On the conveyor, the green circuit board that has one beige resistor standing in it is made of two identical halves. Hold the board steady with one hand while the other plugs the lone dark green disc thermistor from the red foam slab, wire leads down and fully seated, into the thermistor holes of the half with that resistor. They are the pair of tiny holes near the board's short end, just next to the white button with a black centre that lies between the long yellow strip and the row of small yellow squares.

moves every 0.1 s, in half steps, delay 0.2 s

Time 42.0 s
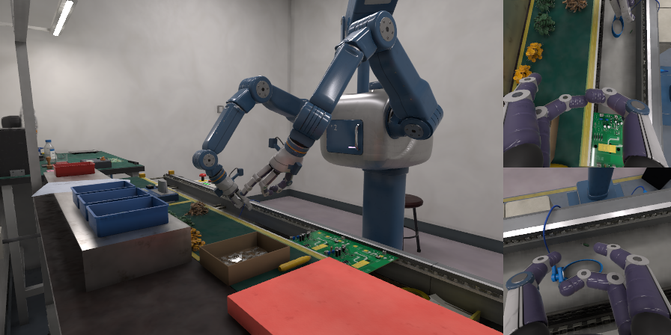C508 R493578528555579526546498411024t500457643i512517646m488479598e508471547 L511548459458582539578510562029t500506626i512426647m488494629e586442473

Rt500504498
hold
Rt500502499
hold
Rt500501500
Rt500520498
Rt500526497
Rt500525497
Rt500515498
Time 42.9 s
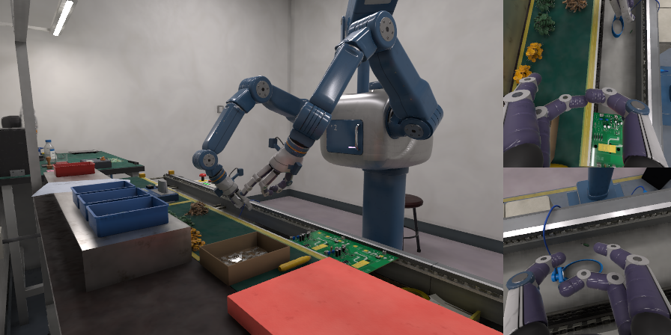C508 R493578528555579526546498411012t500469642i512517646m488478598e508471547 L511548459458582539578510562029t500506626i512426647m488494629e586442473

Rt500507499
Rt500502500
Rt500500501
hold
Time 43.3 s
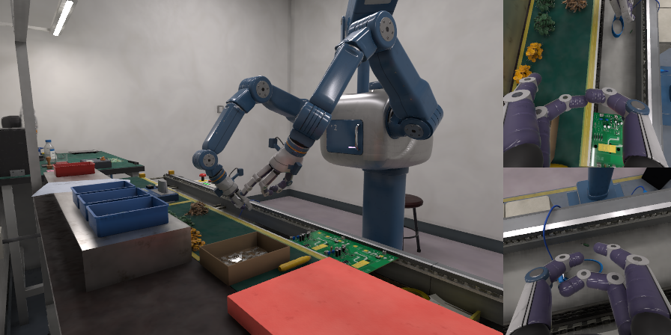C508 R493578528555579526546498411000t500488640i512517646m488478598e508471547 L511548459458582539578510562029t500506626i512426647m488494629e586442473

hold
Rt500498501i500499501
Ri500499500
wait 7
R507504503499496503500t500500499
R511510505502494506500
R516516506501492509500
R519522507500490512500t500500499
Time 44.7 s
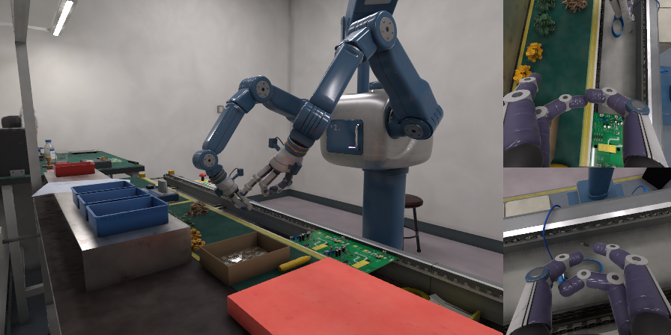C508 R493579528554580527547498412000t500486640i512516646m488478598e509471546 L511548459458582539578510562029t500506626i512426647m488494629e586442473

R522524507502488513500t500501499
R522522507503488512500t500501499
R519524507502490511500t500501499
R517526508501492509500t500501499
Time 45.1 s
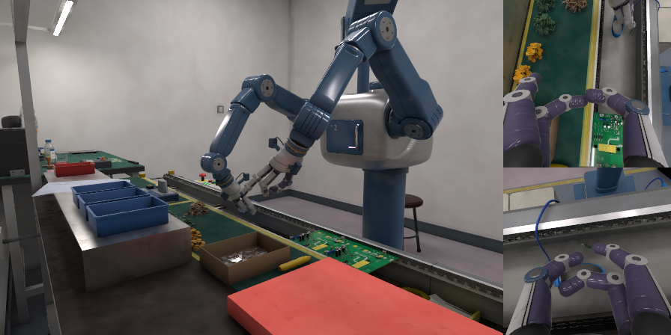C508 R496584529545584532554504416000t500487639i512516646m488478598e513470541 L511548459458582539578510562029t500506626i512426647m488494629e586442473

R514522510
R511520510
R507516507
R506512506
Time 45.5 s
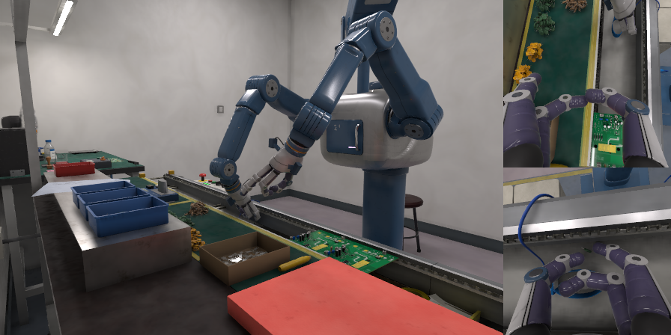C508 R499590530539585535558507419000t500488638i512516646m488478598e515471539 L511548459458582539578510562029t500506626i512426647m488494629e586442473

hold
hold
hold
R502500503495500496500
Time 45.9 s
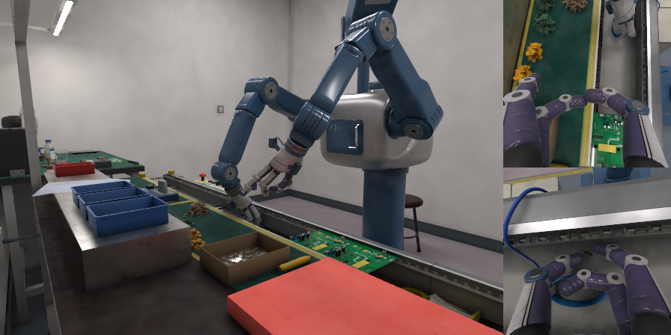C508 R500592531539585535557507418000t500488638i512516646m488478598e514472539 L511548459458582539578510562029t500506626i512426647m488494629e586442473

R503504505490500492500i500500501
R503508505490500492500
R503510505494500494500
R504510502
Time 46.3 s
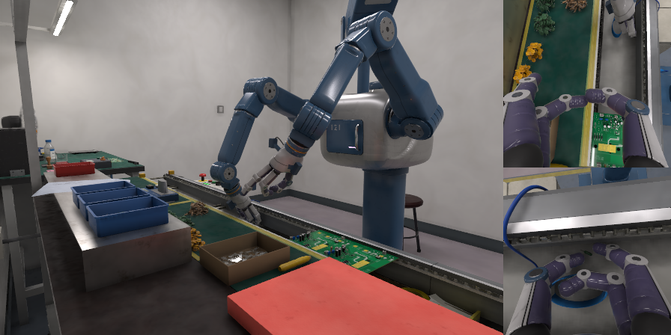C508 R500593531542585531558502418000t500488638i512516647m488478598e512473541 L511548459458582539578510562029t500506626i512426647m488494629e586442473

R503508501
R503506501i500501499
R501508502i500501500
Rt500500499
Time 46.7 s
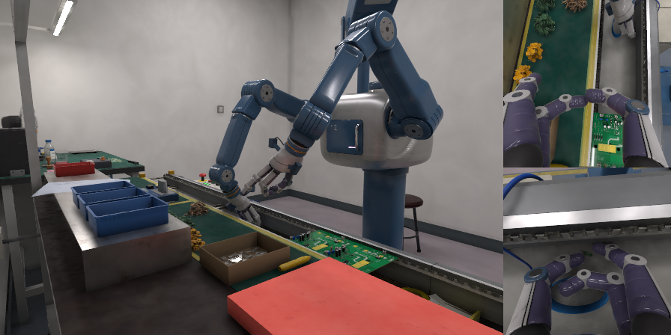C508 R500595531544585530557499418000t500488638i512515647m488478598e511475541 L511548459458582539578510562029t500506626i512426647m488494629e586442473

hold
Rt500499499
R501506502
hold
R501502502t500500501
R501500502
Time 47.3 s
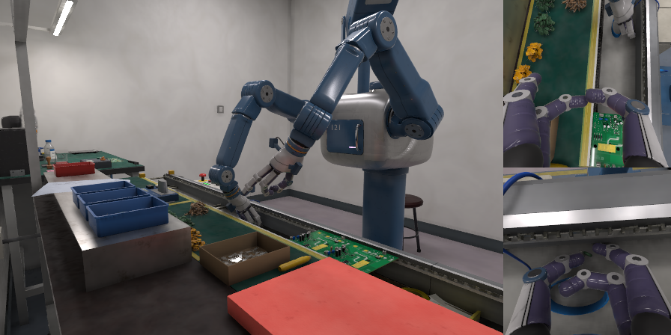C508 R500595531544585530558499418000t500487636i512516646m488478598e511475541 L511548459458582539578510562029t500506626i512426647m488494629e586442473

R501498502
R501496502
R503496501
hold
hold
